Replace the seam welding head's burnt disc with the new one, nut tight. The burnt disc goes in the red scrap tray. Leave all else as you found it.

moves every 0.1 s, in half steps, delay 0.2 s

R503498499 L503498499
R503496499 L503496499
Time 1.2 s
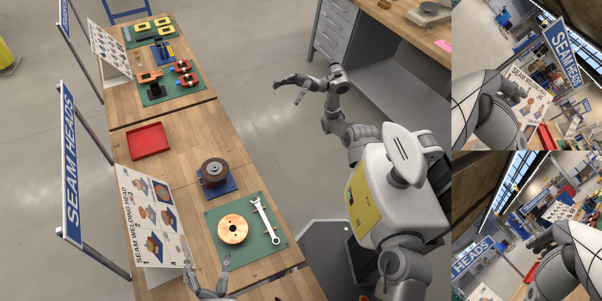C553 R552697469422513439438485577104t509490633i525612635m507613635r489613631e624778496 L475714307485504599599494515104t509510633i525388635m507387635r489387631e576753222

R503490499e498492499 L503490499e499492502
R503480499e499484497 L503480499e499482502
R503472499e499474497 L503470499e499472502
R503464499e500466500 L503464499e497464501
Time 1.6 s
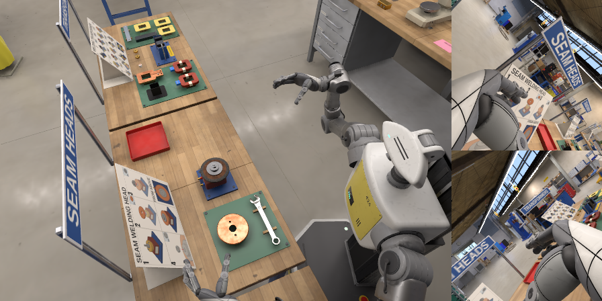C553 R552695469422513439438485577104t509490633i525612635m507613635r489613631e624777496 L475713307485504599599494515104t509510633i525388635m507387635r489387631e576752222

R503454499e498456503 L502454501e497456501
R503448499e499448506 L502446501e496452500
R503446499e498446508 L503446499e496452500
R503450499e497450505 L503450499e497454501
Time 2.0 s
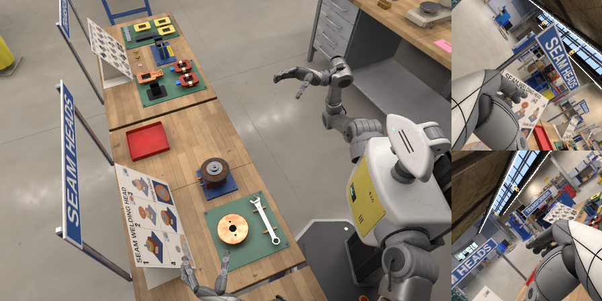C553 R552685469422513439438485577104t509490633i525612635m507613635r489613631e624767497 L475703308485504599599494515104t509510633i525388635m507387635r489387631e576742222

R503454499e497456501 L503454499e497456501
R502456501e498458499 L503456499e499458502
R502456501e500458500 L503456499e499458502
R503458499e501460498 L503456499e499458502
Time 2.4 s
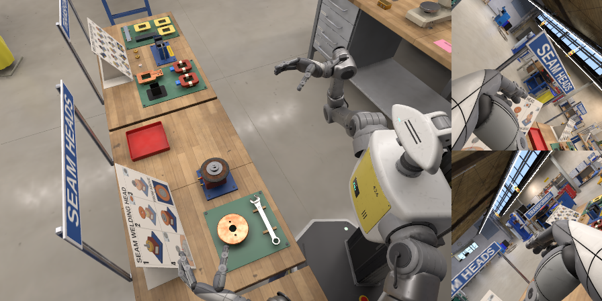C553 R552677469422513439438485577104t509490633i525612635m507613635r489613631e623759498 L475695308485504599599494515104t509510633i525388635m507387635r489387631e576735222

R503456499e500458500 L503456499e497456501
R503458499e498460499 L503458499e499458502
R503456499e497458501 L503456499e497458501
R503456499e498458499 L503456499e497458501
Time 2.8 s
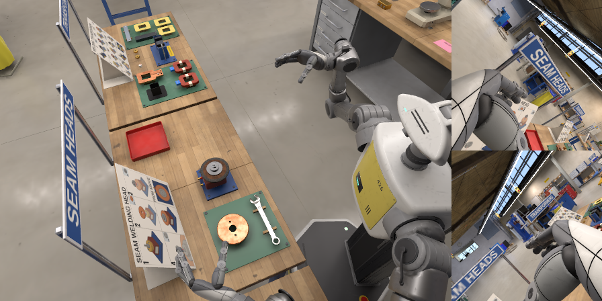C553 R552668469422513439438485577104t509490633i525612635m507613635r489613631e623750498 L475685307485504599599494515104t509510633i525388635m507387635r489387631e576726222

R503454499e500456500 L503454499e497456501
R503458499e499460497 L503456499e499458502
R503456499e498458499 L503456499e497458501
R503454499e499456502 L503454499e497456501
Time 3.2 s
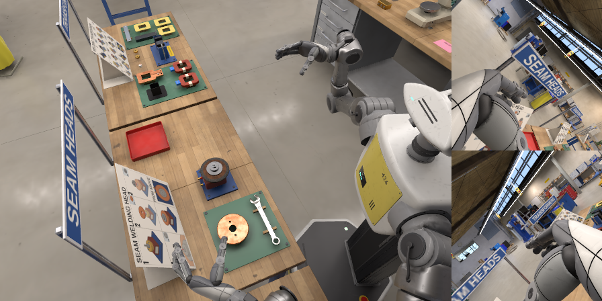C553 R552658469422513439438485577104t509490633i525612635m507613635r489613631e623739498 L475675307485504599599494515104t509510633i525388635m507387635r489387631e576715222

R503456499e500458500 L503456499e497458501
R503458499e499460497 L503458499e499458502
R503456499e498458499 L503456499e497456501
R503456499e498458499 L503456499e497456501
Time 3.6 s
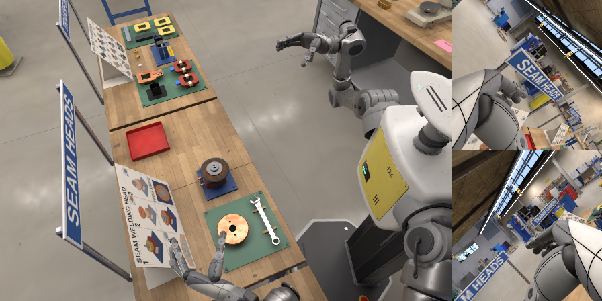C553 R552650469422513439438485577104t509490633i525612635m507613635r489613631e623732498 L475667307485504599599494515104t509510633i525388635m507387635r489387631e576708222

R503456499e498458499 L503456499e497458501
R503456499e498458499 L503456499e497456501
R503456499e500458500 L503456499e497456501
R503456499e500458500 L503456499e497458501
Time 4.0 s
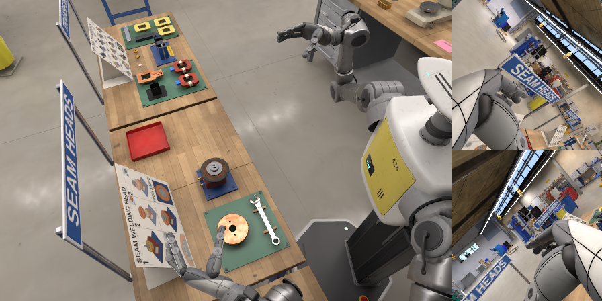C553 R552640469422513439438485577104t509490633i525612635m507613635r489613631e623723498 L475658307485504599599494515104t509510633i525388635m507387635r489387631e576699222

R503458499e499462497 L503458499e499460502
R503466499e500470491 L503464499e501462503
R504476498e501480489 L503474499e501472503
R504484498e500486496 L503486499e499484502
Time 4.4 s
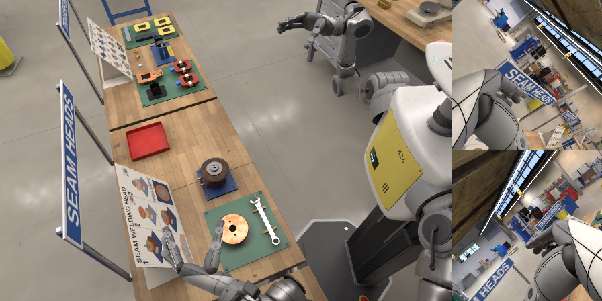C553 R552632469422513439438485577104t509490633i525612635m507613635r489613631e623714497 L475650307485504599599494515104t509510633i525388635m507387635r489387631e576690222

R503492499 L503494499
hold
hold
hold
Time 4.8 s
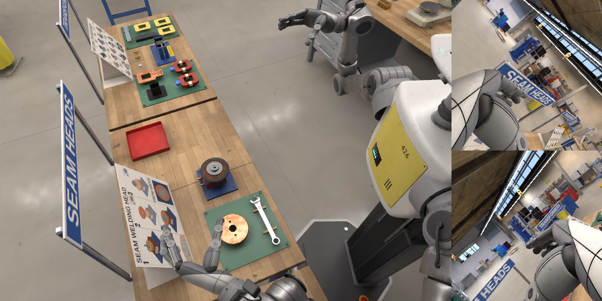C553 R552630469422513439438485577104t509490633i525612635m507613635r489613631e624711496 L475648307485504599599494515104t509510633i525388635m507387635r489387631e576686222

hold
B500497503
B498490509
B497481517
B496472526
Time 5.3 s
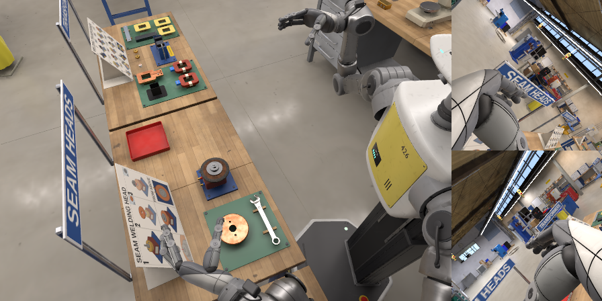C553 R552629469422513439437485576104t509490633i525612635m507613635r489613631e623711496 L475647307485504599599494515104t509510633i525388635m507387635r489387631e577686222

B495464534
B494456541
B494449547
B493442553
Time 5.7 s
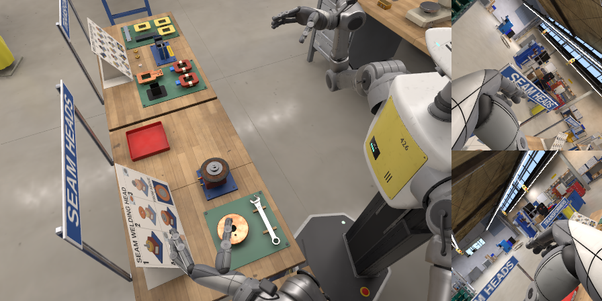C553 R546629473427513433432485572104t509490633i525612635m507613635r489613631e616711506 L481647306478503597597494522104t509510633i525388635m507387635r489387631e588686229

B493437558
B493433562
B493430564
B492429566
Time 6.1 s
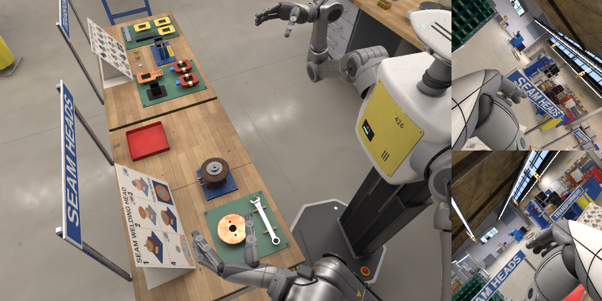C553 R533629481437513423422485561104t509490633i525612635m507613635r489613631e596711525 L493647307463503593593494537104t509510633i525388635m507387635r489387631e611686247

B492429566
B493429565
B493431563
B493435561
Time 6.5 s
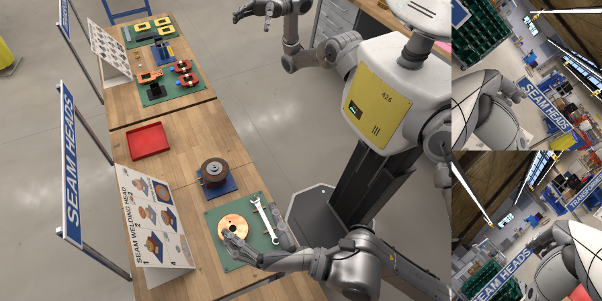C553 R514629490453513413412485545104t509490633i525612635m507613635r489613631e568711543 L509647311446504584584494554104t509510633i525388635m507387635r489387631e636686273

B493440556
B493445551
B494452544
B495460538
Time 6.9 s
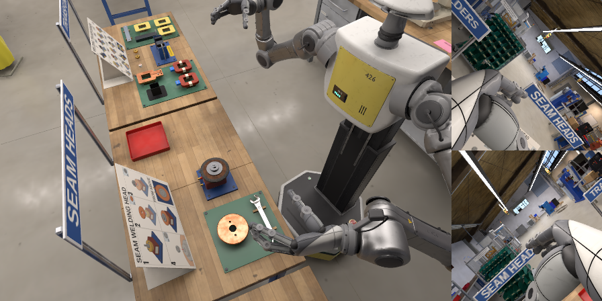C553 R495630494470513406405485528104t509490633i525612635m507613635r489613631e539711556 L522647317432504573573494568104t509510633i525388635m507387635r489387631e654686302

B496468530
B497476522
B498485513
B499494506
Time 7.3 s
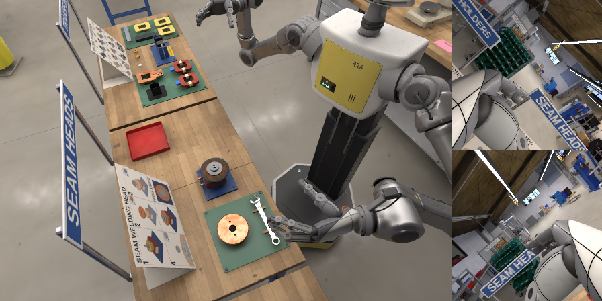C553 R483630494481513403403485517104t509490633i525612635m507613635r489613631e520711561 L530647322424504565565494576104t509510633i525388635m507387635r489387631e663686322

L505498499
hold
hold
hold
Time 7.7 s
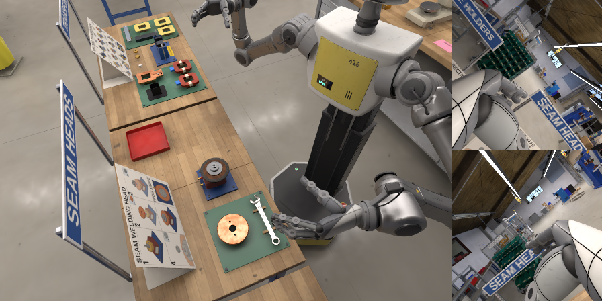C553 R481629494483513402402485515104t509490633i525612635m507613635r489613631e516711562 L531647322423504563563494577104t509510633i525388635m507387635r489387631e665686327

hold
Ri499500500m500498500
Ri497500500m499479498r499489501
Ri494500500m498453484r499455493
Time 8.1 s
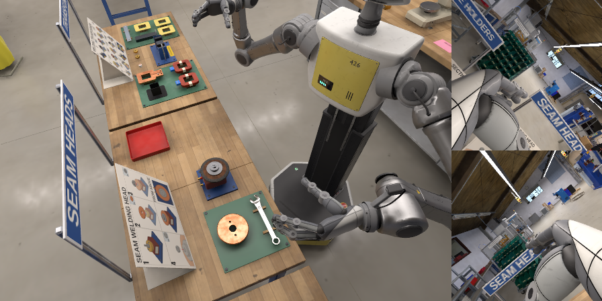C553 R481629494483513402402485515104t509490633i525612635m507613635r489613631e516711562 L531647322423504563563494577104t509510633i525388635m507387635r489387631e664686326

Ri493500499m500441458r500436468
Rm501457453r501445443
Rm502481466r502474449
hold
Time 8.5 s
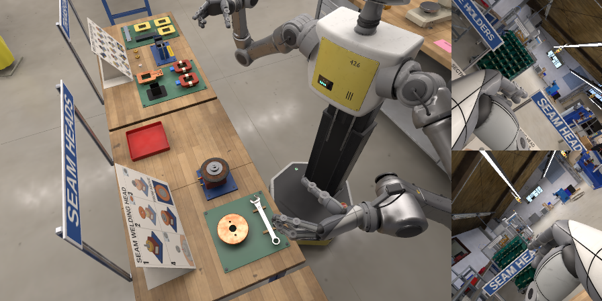C553 R481629494483513402402485515083t509490633i519612635m505566619r487569624e516711562 L532647322423504563563494577104t509510633i525388635m507387635r489387631e664686326

Rm500499493r500500492
Rm500500495r500500497
Rm500500496
hold
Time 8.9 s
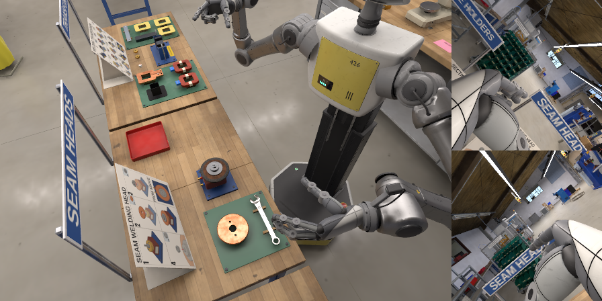C553 R481629494483513402402485515074t509490633i517612634m506547583r489543573e516711562 L531647322423504563563494577104t509510633i525388635m507387635r489387631e664686326

hold
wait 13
R504498498498498499500
R503496490492496498500e500504496
R503492483485490494500e503508495
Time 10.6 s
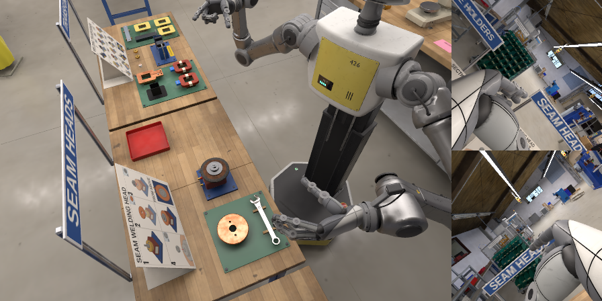C553 R481629494483513402402485515074t509490633i517612634m507547580r489543571e516711562 L531647322423504563563494577104t509510633i525388635m507387635r489387631e664686326

R503488474476486489500e503512490
R505486466468480484500e504518484
R508484458460476482500e506524481
R507480456452470475500e510526478
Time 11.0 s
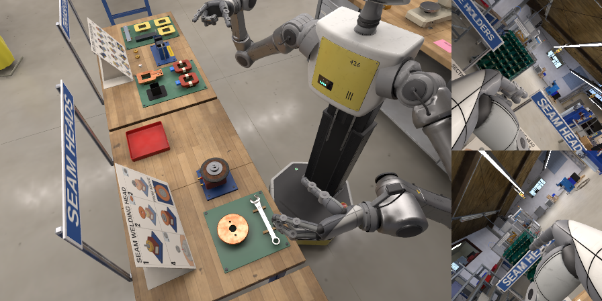C553 R481627489491501400401493509074t509490633i517612634m507547580r489543571e516712561 L531647322423504563563494577104t509510633i525388635m507387635r489387631e664686326

R507478456444466468500e513530473
R504478456438462460500e515534469
R502480460432456454500e517536466
R496482468427452447500e519538463
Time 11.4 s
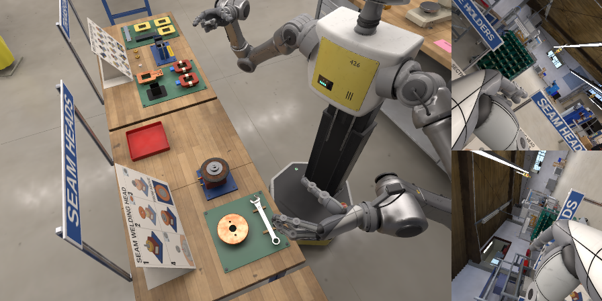C553 R483622479510465407402511485074t509490633i517612634m507547580r489543571e518717557 L531647322423504563563494577104t509510633i525388635m507387635r489387631e664686326

R488488477422450439500e521540459
R478498483418448430500e525540457
R467514486415444424500e528540454
R458532485412444420500e532540452
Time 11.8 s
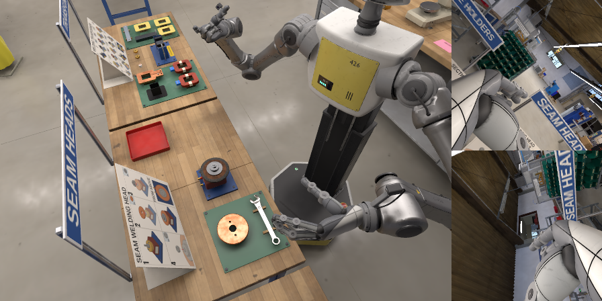C553 R481616474512417445423527442074t509490633i517612634m507547580r489543571e521724549 L531647322423504563563494577104t509510633i525388635m507387635r489387631e664686326

R450556483410444416500e533540450
R447580479409446414500e536538449
R448606470410448412500e538534453
R458626460413452411500e540530454
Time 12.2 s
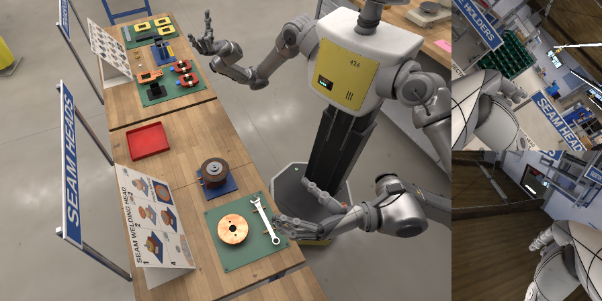C553 R469624473468405504468507405074t509490633i517612634m507547580r489543571e528733539 L532647322423504563563494577104t509510633i525388635m507387635r489387631e664686326

R473642450414458412500e539526456
R491652444416464413500e536524454
R501648445414470412500e530520451
R505640450411474410500e523518444
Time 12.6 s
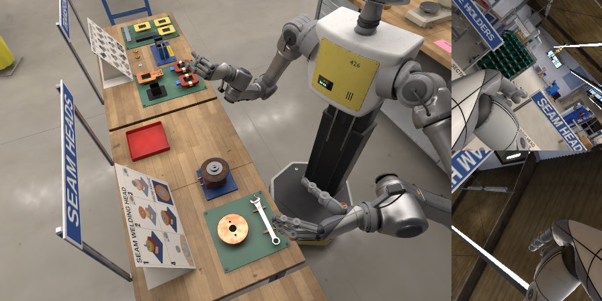C553 R459654464415458531489456411074t509490633i517612634m507547580r489543571e537740529 L532647322423504563563494577104t509510633i525388635m507387635r489387631e664686326

R514632448412478408500e518514444
R530626443421486413500e514512443
R546616439432492417500e513508445
R558604439442496423500e511508449
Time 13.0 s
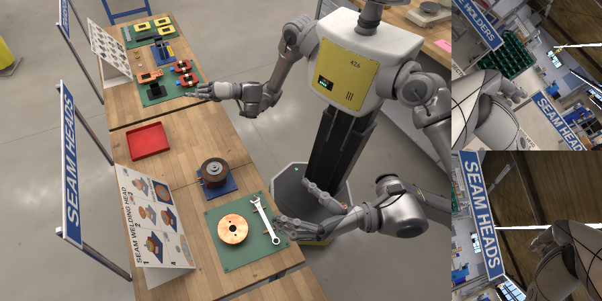C553 R460687452408534516462423448074t509490633i517612634m507547580r489543571e543744519 L532647322423504563563494577104t509510633i525388635m507387635r489387631e664686326

R564590444453498429500e511506453
R564574452464500438500e508504458
R563560458475500447500e506502465
R556546467483502458500e503500470
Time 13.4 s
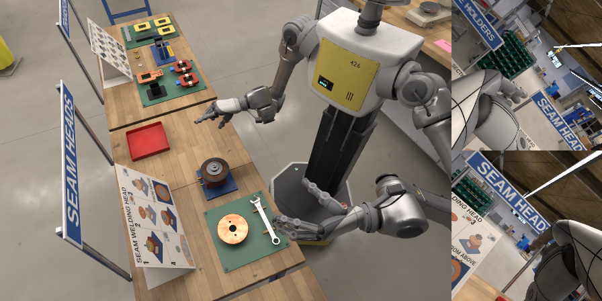C553 R474711438438578490425438476074t509490633i517612634m507547580r489543571e546745510 L532647322423503563563494577104t509510633i525388635m507387635r489387631e664686326

R545532477487502467500e502500476
R531520486492502477500e501500482
R517510494496500486500e498500487
hold
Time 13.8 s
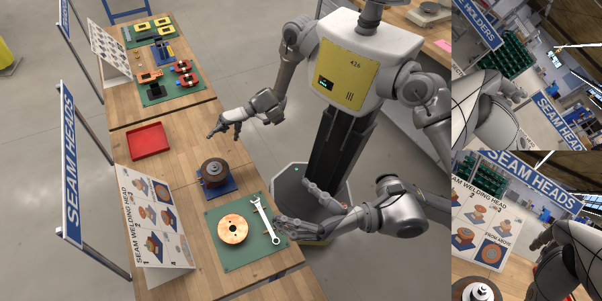C553 R485720430461590480411458484074t509490633i517612634m507547580r489543571e548746505 L532647322423504563563494577104t509510633i525388635m507387635r489387631e664686326

hold
hold
hold
hold
hold
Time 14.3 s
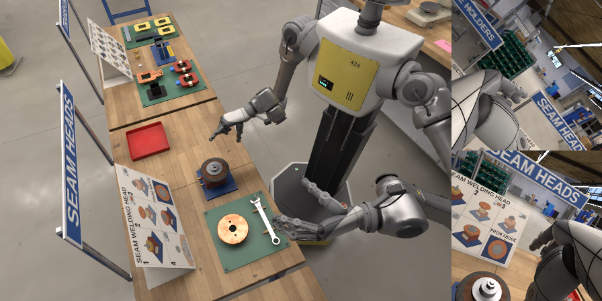C553 R487721429465591479409462485074t509490633i517612634m507547580r489543571e548746503 L532647322423503563563494577104t509510633i525388635m507387635r489387631e664686326

R501498505
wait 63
R494506499500504496500t500503501i499495502
R490512494502508492500t501506501i499490502
R484520488505512487500t502509500i500487501
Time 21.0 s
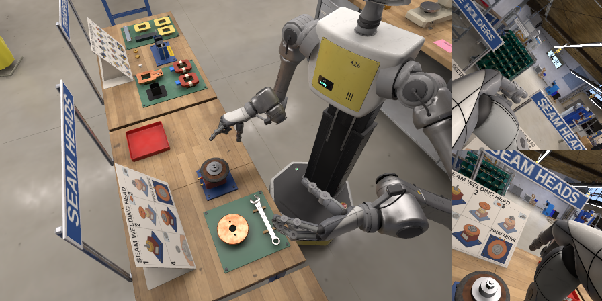C553 R487721429465591479409462485074t509490633i517612634m507547580r489543571e548746502 L532647322423504563563494577104t509510633i525388635m507387635r489387631e664686326

R478524483507514483500t502511500i500488500
R472530480508518482500t502510500i500491500
R471534479509520480500t502510500i500491500
R471532479507518479500t502510500i500490500
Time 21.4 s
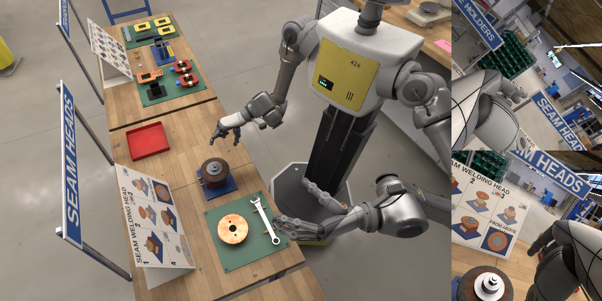C553 R483726426474595486404472492055t511501634i516597635m507547580r489543571e546745492 L532647322423504563563494577104t509510633i525388635m507387635r489387631e664686326

R473530482506518481500t502511500i500490500
R475528483508516482500t502511500i500490500e478486453
R477526484507516483500t502510500i500489500e478484458
R478524485506514485500t501509500i500493500
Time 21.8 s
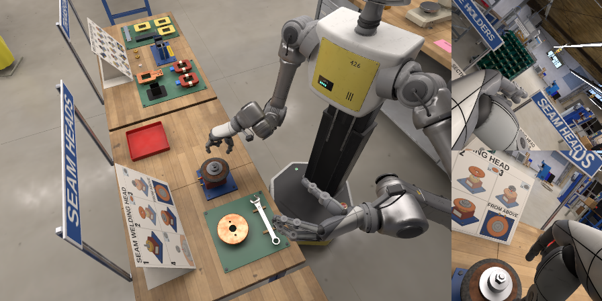C553 R478733422485599493401486503039t512512634i516587636m507547580r489543571e545743483 L532647322423504563563494577104t509510633i525388635m507387635r489387631e664686326

R482524487505512487500t501507500i500494499
R486528492503510490500t501507501i500496500
R490532494503506495500t500505499i501488498m500500499r500500499
R494532499502504497500t500498500i499500500m500501500r501500500
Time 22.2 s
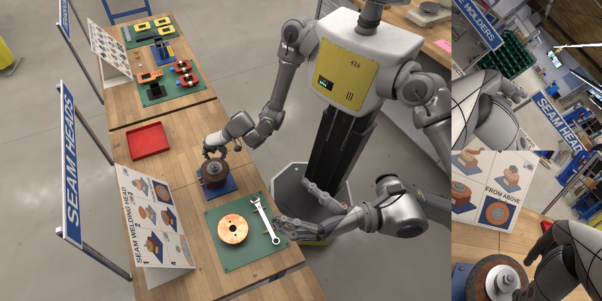C553 R474739419497600499401497513023t514523634i516577636m507547580r489543571e541740475 L532647322423504563563494577104t509510633i525388635m507387635r489387631e664686327

R497528501t500500499i499500500m500500501
R501522503t500507499i500495499m500500499
R501514503t502521495i503481495m500500497r500500497
R501506503t500500501i500501501m500499500r499500500
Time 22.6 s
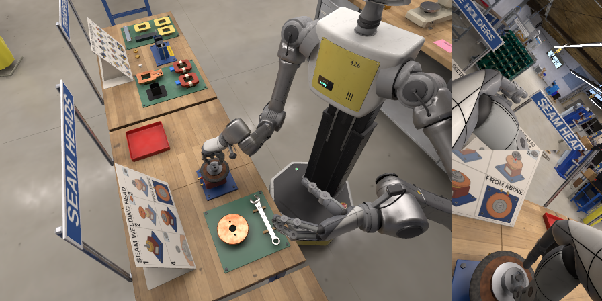C553 R473746418500600500401500516019t514525634i516573635m507547580r490543571e542740475 L532647322423504563563494577104t509510633i525388635m507387635r489387631e664686327

Rt499494502i499508502m500500501
Rt498491502i498510502m500500502
Ri499505500r500500501
Rt501503500i500497500
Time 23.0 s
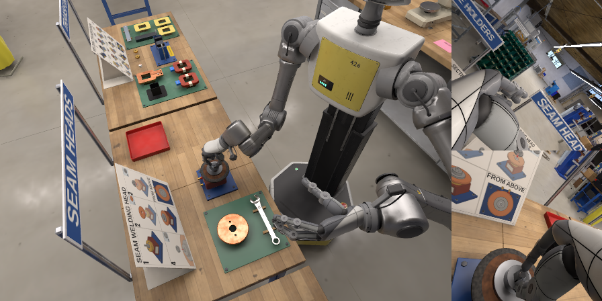C553 R473748418500600500401500516011t515531634i517570635m507547580r489543571e543740475 L532647322423504563563494577104t509510633i525388635m507387635r489387631e664686327

Rt501507500i500494500
hold
Rt501505500i501493500
Rt500501499i500497499
